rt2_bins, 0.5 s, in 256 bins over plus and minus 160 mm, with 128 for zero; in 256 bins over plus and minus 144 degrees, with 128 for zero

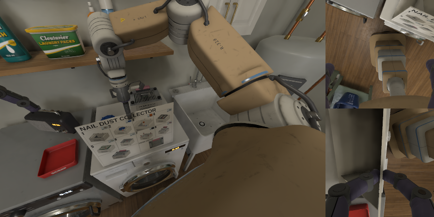R 407 -183 292, -10 5 -99, -91 39 11, 0, tips 0 -5 146, 0 9 147. L 398 95 486, 0 0 -100, 0 -100 0, 126, tips 0 75 146, 0 -74 147. Base. Head -45 44. Camera 75 -59 647, 51 -51 -70, -71 -71 0

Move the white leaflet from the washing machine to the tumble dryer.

0 125 129 129 128 128 128 255 128 128 128 128 128 128 128 128 128 128 128 128 0 128 128 128 128 128 128 128 128 128 128 128
